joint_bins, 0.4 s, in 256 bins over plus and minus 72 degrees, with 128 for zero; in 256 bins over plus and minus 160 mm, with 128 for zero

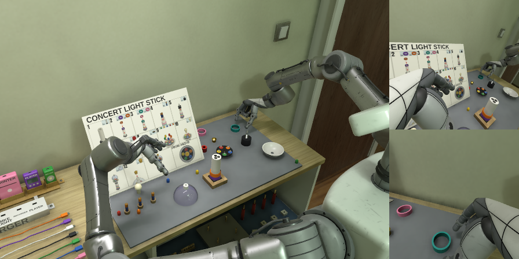R joints 98 46 -143 59 -146 -22 -40, 799 -316 47, 4 50 -87, 100 -7 0, 33, tips 13 17 134, 16 84 136, 7 47 80, -11 43 71. L joints 43 61 -28 85 -68 64 -172, 625 214 216, -29 -65 -71, -91 41 -1, 104, tips 9 10 133, 25 -112 135, 6 -113 135, -11 -113 131. Torso joints 642. Base. Camera -137 686 986, 64 -50 -59, -60 -80 3

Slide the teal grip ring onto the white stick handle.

124 123 130 123 129 130 129 82 128 128 128 128 128 128 128 128 128 128 128 128 128 128 128 128 128 128 128 255 128 128 128 128 128 128 128 128 128 128 128 128 128 128 128 128
